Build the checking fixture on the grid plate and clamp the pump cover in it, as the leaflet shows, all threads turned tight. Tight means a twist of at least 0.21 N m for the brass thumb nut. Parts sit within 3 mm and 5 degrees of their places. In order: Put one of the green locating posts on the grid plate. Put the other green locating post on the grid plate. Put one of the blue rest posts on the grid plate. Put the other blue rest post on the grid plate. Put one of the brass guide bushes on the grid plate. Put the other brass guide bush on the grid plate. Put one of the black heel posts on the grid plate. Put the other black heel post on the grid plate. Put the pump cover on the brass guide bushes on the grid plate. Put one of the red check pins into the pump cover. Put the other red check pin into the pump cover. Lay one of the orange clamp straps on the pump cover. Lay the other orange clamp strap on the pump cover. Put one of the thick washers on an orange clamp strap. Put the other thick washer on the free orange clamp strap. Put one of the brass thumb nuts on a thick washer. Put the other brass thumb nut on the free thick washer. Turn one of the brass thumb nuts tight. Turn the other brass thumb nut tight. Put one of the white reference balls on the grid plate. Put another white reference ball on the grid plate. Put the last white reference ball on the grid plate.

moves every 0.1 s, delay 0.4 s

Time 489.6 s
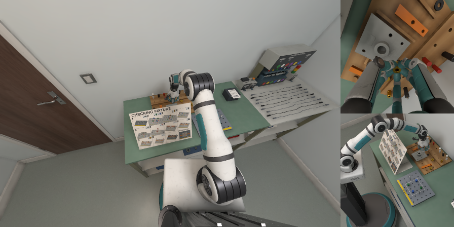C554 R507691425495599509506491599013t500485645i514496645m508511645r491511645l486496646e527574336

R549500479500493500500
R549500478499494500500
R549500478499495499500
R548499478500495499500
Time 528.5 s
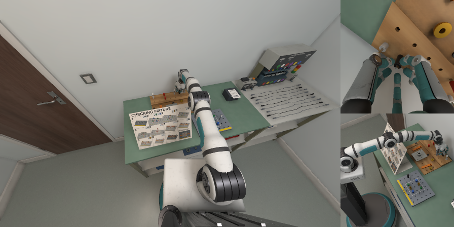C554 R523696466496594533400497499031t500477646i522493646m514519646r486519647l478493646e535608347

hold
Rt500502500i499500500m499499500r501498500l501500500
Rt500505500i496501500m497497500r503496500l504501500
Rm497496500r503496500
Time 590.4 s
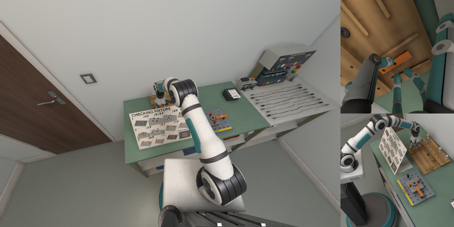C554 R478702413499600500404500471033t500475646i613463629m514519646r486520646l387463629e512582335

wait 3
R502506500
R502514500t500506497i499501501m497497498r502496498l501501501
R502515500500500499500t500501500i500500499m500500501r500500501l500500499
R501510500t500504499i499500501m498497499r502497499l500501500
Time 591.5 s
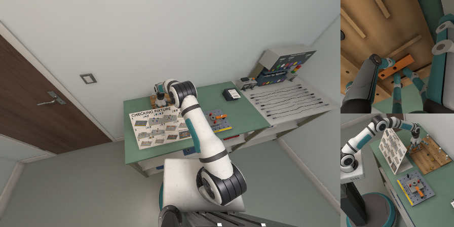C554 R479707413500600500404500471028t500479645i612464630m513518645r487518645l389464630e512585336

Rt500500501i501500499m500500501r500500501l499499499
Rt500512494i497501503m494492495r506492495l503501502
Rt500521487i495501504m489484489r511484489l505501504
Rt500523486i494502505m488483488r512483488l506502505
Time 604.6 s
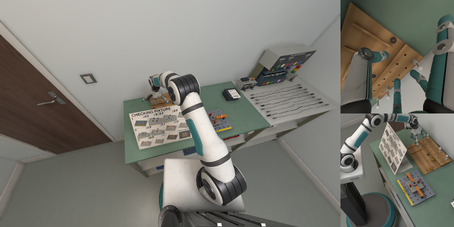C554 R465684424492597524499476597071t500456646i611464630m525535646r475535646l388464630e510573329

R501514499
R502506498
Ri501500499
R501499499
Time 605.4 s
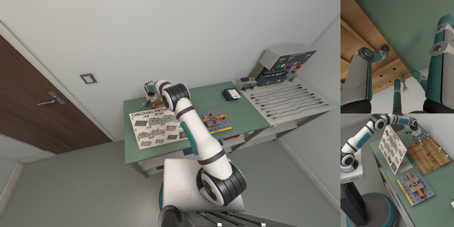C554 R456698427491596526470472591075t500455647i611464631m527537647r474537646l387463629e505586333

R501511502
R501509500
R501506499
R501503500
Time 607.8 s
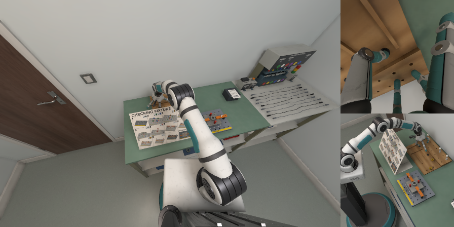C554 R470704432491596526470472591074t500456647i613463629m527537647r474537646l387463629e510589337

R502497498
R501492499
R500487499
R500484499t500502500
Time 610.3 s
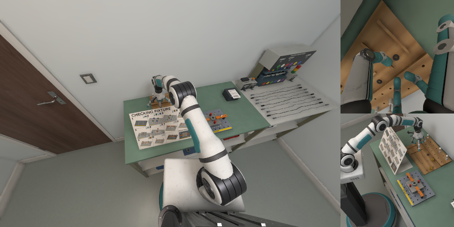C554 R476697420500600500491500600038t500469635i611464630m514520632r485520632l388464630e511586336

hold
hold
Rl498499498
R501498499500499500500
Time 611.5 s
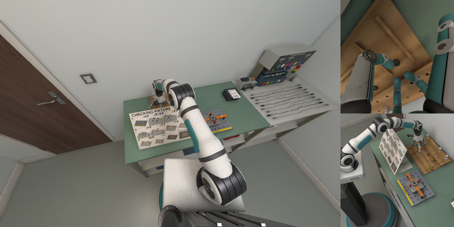C554 R476702419500600500484500599033t500475632i612464630m514520633r485520633l388464630e511589337

hold
hold
R501506498l499500499
R501513498
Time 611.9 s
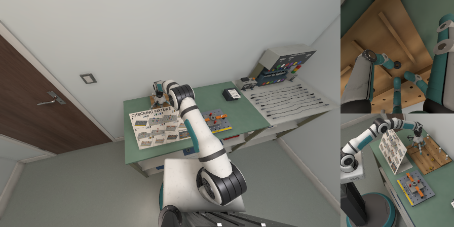C554 R476705419500600500476500597033t500475632i612464630m514520633r485520633l387463629e511591338

R501514498
R501509499l498499498
R501504499
hold
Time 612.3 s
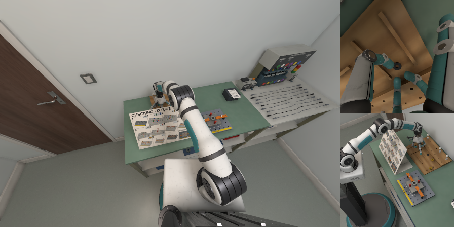C554 R476707419500600500475500597033t500475632i612464630m514520633r485520633l389464631e511592338

R501500499
Rm501501500
Rt500501500m499499500r501499500
Rt500505500m497497500r503496500
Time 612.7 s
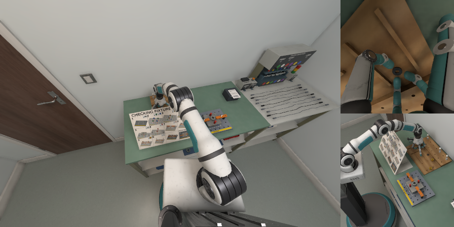C554 R476711419500600500476500597033t500475632i612464630m514519632r485520632l387463630e511595339

hold
R501499499t500504500m497497500r503496500
Rt500504501m498496501r503496501
Rt500504501m498496501
Rt500504500m498496500r503496500
Rt500499500m497496500r500500499
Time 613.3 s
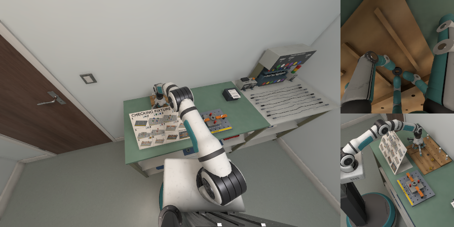C554 R476711419500600500476500597026t500479632i612464630m512517632r487517632l387463629e511595339

Rt500502498m499499498r501498498l501500501
Rt500504497i495502504m498498497r502497497l504501503
Ri494502505m499499498l507502506
Ri494502505r502498499l506502505
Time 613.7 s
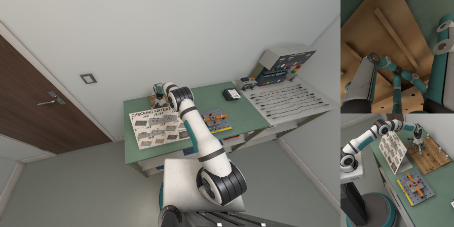C554 R476711419500600500476500597018t500483633i612464630m510514633r490514633l387463629e511595339

Ri494502505l506502505
Ri494502505r501497499l506502505
Ri494502504m499498499l506502505
R501498499i494502504l506502505
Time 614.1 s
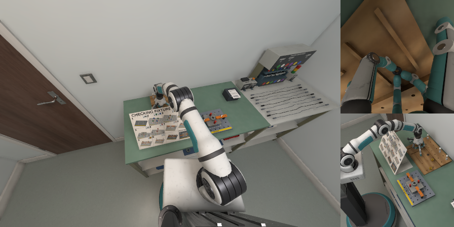C554 R476711419500600500476500597018t500483632i608465633m509513632r490514632l392465633e511595339

R501490498500500501500i493502504l505502504
R505481498i494502504l503501502
R520478495500502501500
R535480491500503500500
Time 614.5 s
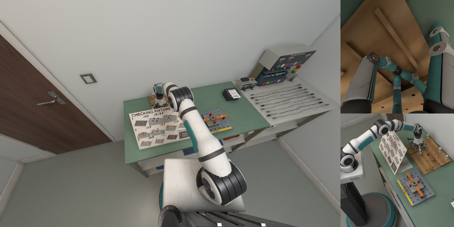C554 R476711419501600500476500597018t500483632i601467639m510513632r490513632l395465636e510595339

R546483489500503500500
R551486489500504500500
R554489490500504500500
R554491490499504500500
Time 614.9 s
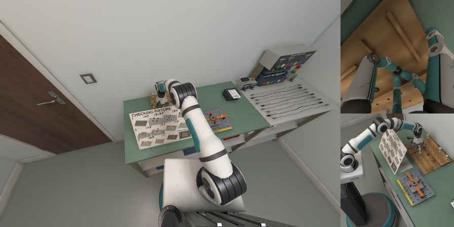C554 R482704417500600500477500597018t500484632i595469643m510513632r490513633l401468641e513588337

R554492491499505500500
R554491492500506500500
R554490493500506500500
R553490493500506499500
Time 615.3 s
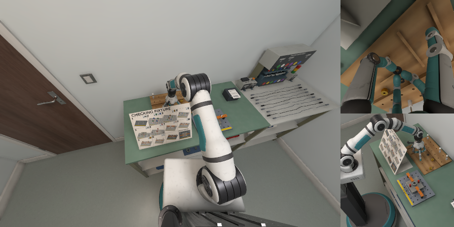C554 R501699414500600501482499598018t500484632i594470643m510513632r490513633l402468641e523574335

R553489492500508499500i499500500r503497498
R553487491500509500500
R552485489500510500500
R550485484499511500500
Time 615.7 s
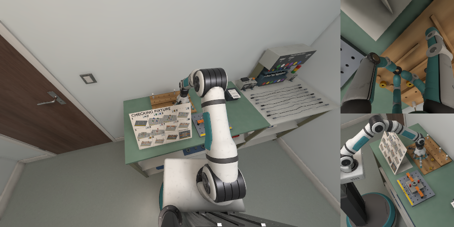C554 R527695410499600500491500600017t500484632i594470643m510513632r490513633l402468641e535567333

R544483475499512500500
R538483467500513499500
R529485458500512499500
R520491452500509500500
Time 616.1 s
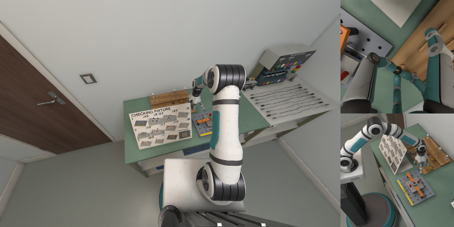C554 R549690406499600500506500600017t500484632i593470643m510513632r490513633l402468641e546561329

R513499452499507500500
R509507457499505500500
R505512472499503500500
R502512486500502499500
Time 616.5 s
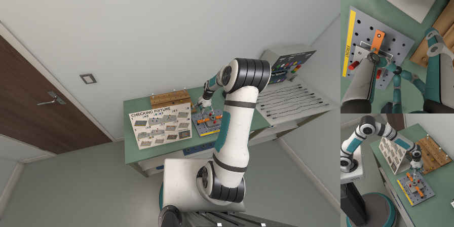C554 R563684393499600500522500598017t500484632i593470643m510513632r490513633l402468641e553551320

R501508495
hold
hold
hold
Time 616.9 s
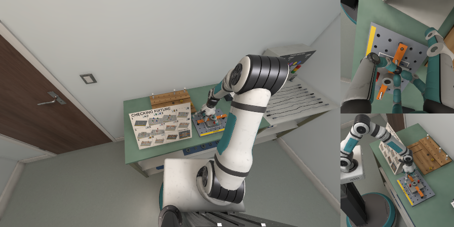C554 R567686376499600500530500596017t500484632i593470643m510513632r490513633l402468641e555545313

R500500499
R499502500
R499504500
R500505500t500502499m498499499r503497497
R500505500
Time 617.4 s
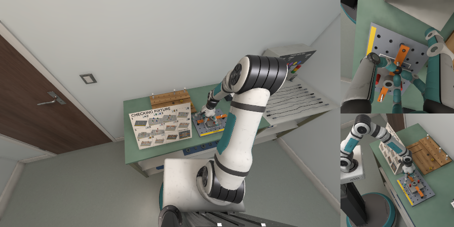C554 R568689375500600500530500595017t500484632i593470643m510513632r490513633l402468641e555546313

R500505499
R500505499r502497497
R500505499t500501499i502499499m499499499l495499496
R500505499i504499498r502498498l494498496
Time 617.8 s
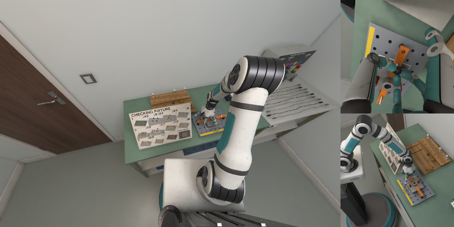C554 R567690375500600500530500595017t500483632i593470643m510513632r490513633l402468641e555547314

R500505499i505499497l494498495
R500505499i505499497l494498495
R500505499i504499498l495498496
R500505499i503499498
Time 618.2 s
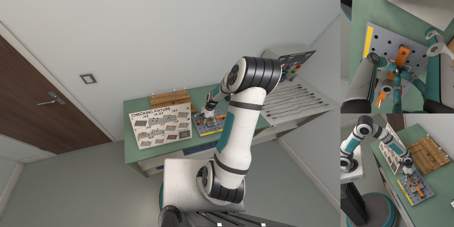C554 R567693375500600500530500595017t500483633i593470643m509514632r490513632l402468641e555548316

Rl495498496
hold
hold
Rm500499500r501498499
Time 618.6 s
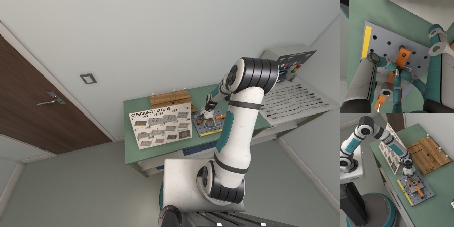C554 R567696375500600500530500595017t500483633i599468640m509514632r490513632l399467639e556549318

Rt500501500m500499500r500499500l499500500
Rt500499500m500501500r500501500
Rm501501500r500501500
Rt500498500r499501500l501500500
Rt500498500i501500499m502502500r498502500l500500501
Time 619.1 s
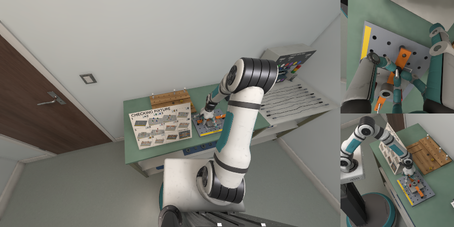C554 R567696375500600500530500595017t500483632i600468639m509514632r490513632l397466638e556550318

Rt500495500i507498495m503504500r497504500l495498496
Ri508497494m503504500r497504500l492498494
Ri509497493l492497493
Ri506498495l494498495
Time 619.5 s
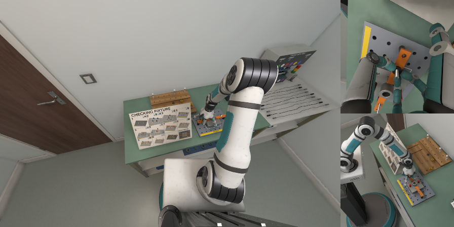C554 R567696375500600500530500595020t500482632i600468639m510514632r490514633l398467638e556550318

Ri505498496
hold
R501497499
R501489499
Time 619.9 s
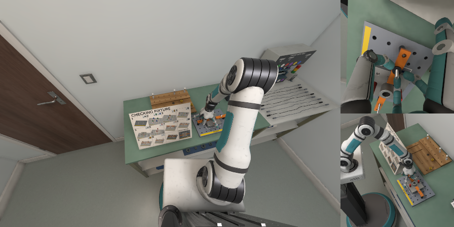C554 R567696375500600500530500595029t500477633i608465633m513518632r487518632l391465633e556550318

R500481502500499499500
R499474511499497498500
R497472523498494498500
R494478536498492498500
R490487544498491497500
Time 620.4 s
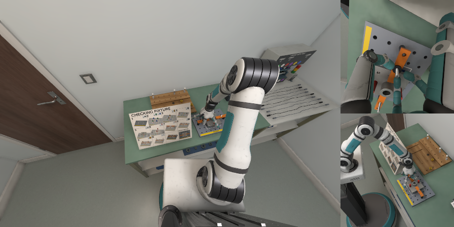C554 R567694375500600500530500595030t500477632i613463629m513518632r487518633l388463629e555549317

R485495546497489496500
R479501544497487496500
R472506538496486496500
R466509532496485496500
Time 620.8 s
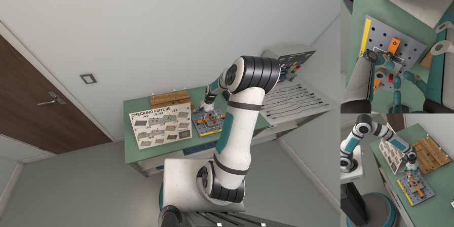C554 R566684385503600498523501597030t500477632i613463629m513518632r487518633l388463629e553548317

R461511527496485496500
R458511523495485497500
R457511521495486497500
R457511521496487497500
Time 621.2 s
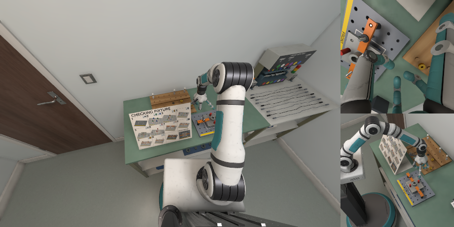C554 R557684404510599493504506600030t500477632i613463629m513518632r487518633l388463629e547559328

R456511521497489498500
R458510522497491499500
R463511522497493499500
R470512519498494499500
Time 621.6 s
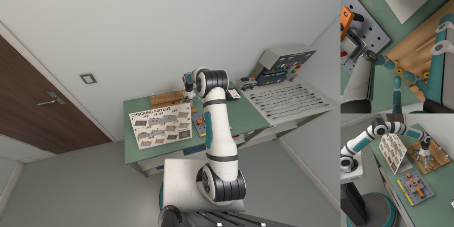C554 R539689415517598489482514597030t500477632i613463629m513518632r487518633l388463629e537572337

R480511513499496499500
R490508506499497500500
R497504502
hold
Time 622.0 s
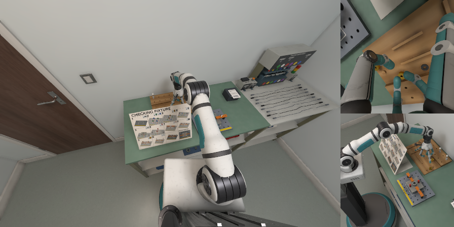C554 R521694425522596486469521593030t500477632i613463629m513518632r487518633l388463629e527591343

R501499499501500500500
hold
hold
Rt500498500m502502500r499502500
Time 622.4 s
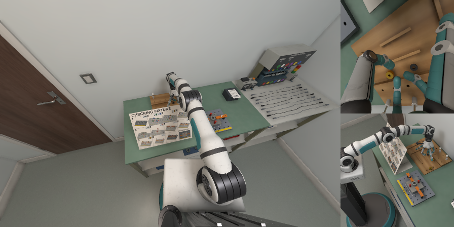C554 R515698429523596485465523591030t500477632i613463629m513518632r487518633l388463629e523604345

Rt500494500m504505500r497505500
Rt500491500m505507500r495507500
Rt500490504m506509504r493509504
Rt500490508m507509508r493509508
Rt500489512m507510512r494508511
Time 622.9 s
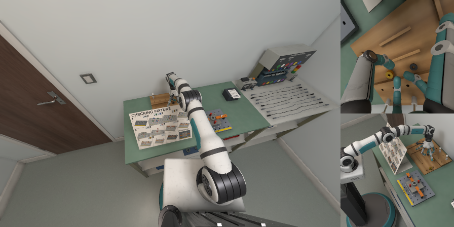C554 R515698429524596485465522591031t500477632i613463629m513519632r486519633l388463629e523604345

Rt500490510m506508510r494508510
Rt500493506m504505506r496506506
hold
Rm501501501
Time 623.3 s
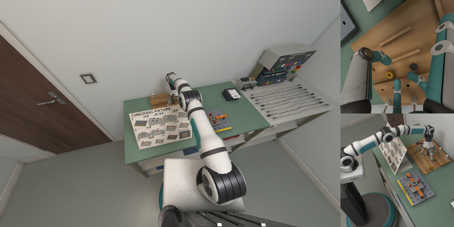C554 R515698429524596485465522591053t500465637i613463629m520528636r480528636l388463629e523604345

hold
hold
hold
hold
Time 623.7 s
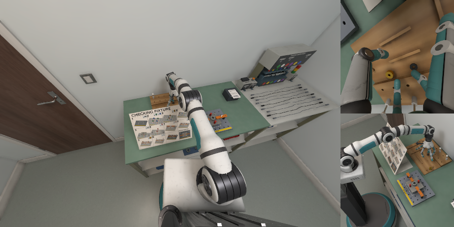C554 R515698429524596485465522591074t500455647i613463629m526536646r474536646l388463629e523604345

R502505498
R502510498
R502511498
R501509499
R501506498
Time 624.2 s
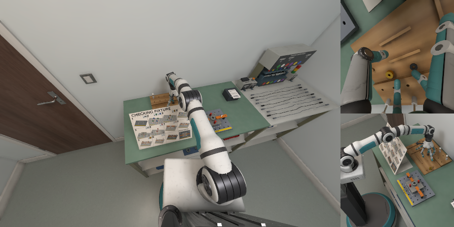C554 R515698429524596485465522591075t500455647i613463629m527537646r474537646l388463629e523604345

R500504497
R497502494
R494501491
R493501489
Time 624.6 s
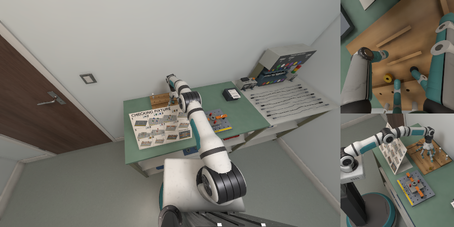C554 R515703429524596485465523591075t500455647i613463629m527537646r474537646l388463629e523607345

R493500488m504503502
R492500487
R492500488m505503502
R492501488m506503502
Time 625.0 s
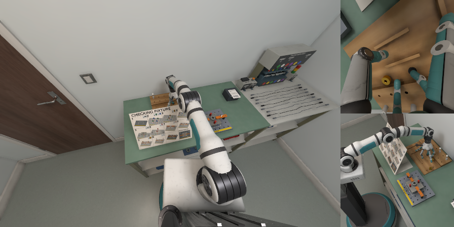C554 R514704428523596486465522591073t500455647i613463629m524535646r474537646l388463629e522605345

R492501489m506504502
R493501489m507504502
R494501490
R496501492m508504502
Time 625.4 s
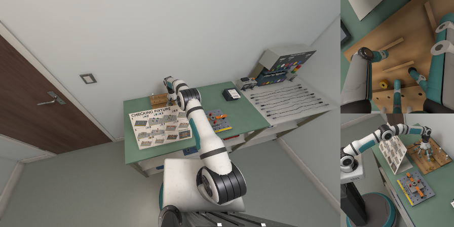C554 R510704424523596486465522591073t500455647i613463629m524535646r474537646l388463629e521600343

R498501495
R500498497m508505501
R501494498
R502488498m505505501
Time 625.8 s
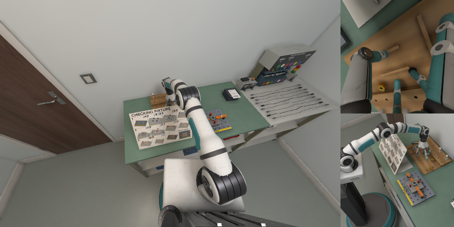C554 R507704420523596486465522591073t500455647i613463629m524536646r474537646l388463629e519596342

R501484499m499501500
R501488499m495498499
Rm495497499
Rm496497499
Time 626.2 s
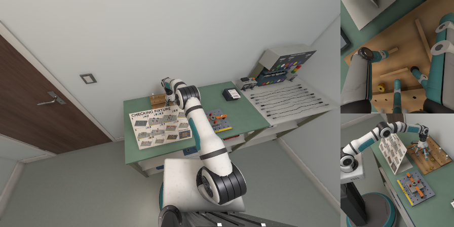C554 R506703419523596486465522591077t500455647i613463629m531538647r474537646l388463629e519595342

hold
R501498499t500502499r502497498
R500494499501501502500t500505495m497496497r504494494
R498489501503502504500t500509491m495494493r506492490
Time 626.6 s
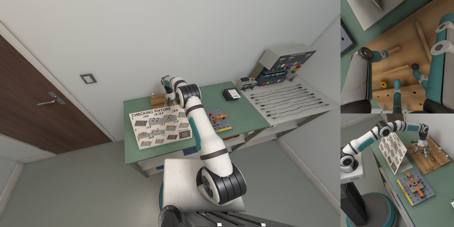C554 R506699419524596485465522591077t500455647i613463629m529539647r474537646l388463629e519592341

R494491504505504506500t500510489m494492490r506492489
R489497507506506507500t500510491m494492489r506492492
R486505509507507509500t500510495m494492493r505492496
R486510509507507510500m495492496r502497499
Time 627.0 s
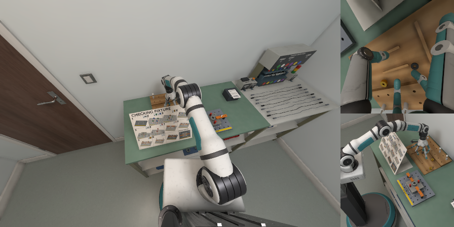C554 R506697419522597486466521592067t500458644i613463629m525535645r477532642l388463629e519591341

R491515506506506510500t500504499m498497499r502497500
R495517503505505508500t500502499m498497499
R499515500503503505500t500496502m498497498r503497498
R500510499t500504497i497501502m493490493r507490493l502501502
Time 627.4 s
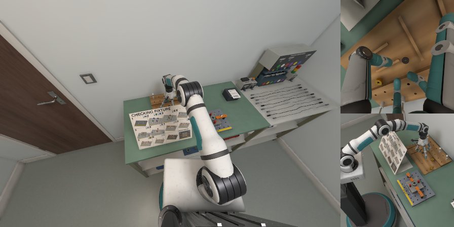C554 R500698423510599494472508596042t500472633i613463629m518525634r484522633l388463629e520588340

Rt500496500i500500499m499499500r500499500l500500499
R500500499t500500499i501500499r498502502l499500499
Rt500501500m502503503r498503503
Rt500503500m502502501r499503501
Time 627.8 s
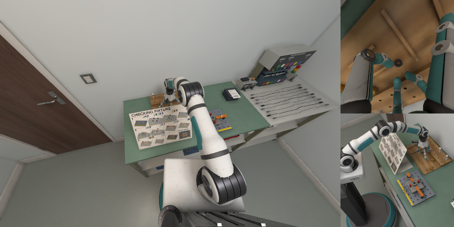C554 R497704425500600499478501597036t500473633i613463629m515521632r485521633l388463629e521589341

R501497499m501501501
R501490498501498500500
R500486498501497500500r499500500
R499495498500496500500
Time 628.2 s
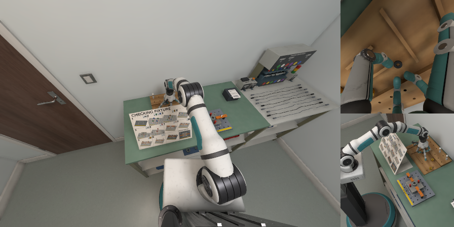C554 R497706425500600499478501597033t500474632i613463629m514519632r486519632l387463629e521590341

R499509497500497500500
R500510498500498500500
hold
hold
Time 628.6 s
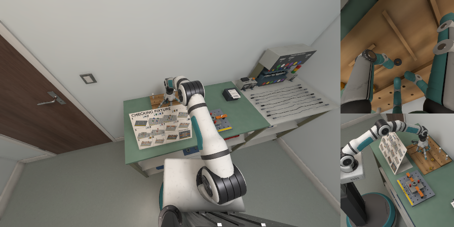C554 R497702425500600500475500597034t500475632i613464629m515520633r486520632l387463629e521587340

hold
hold
R500507500
R500513500
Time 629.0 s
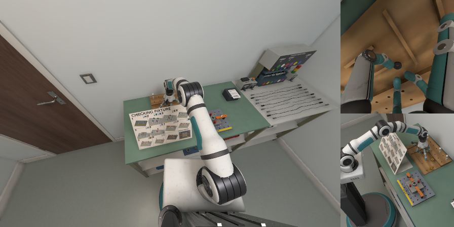C554 R497706424500600500472500596034t500475632i613464629m515520633r485520632l387463629e521589341

R500514500
R501509499
R501504499
hold
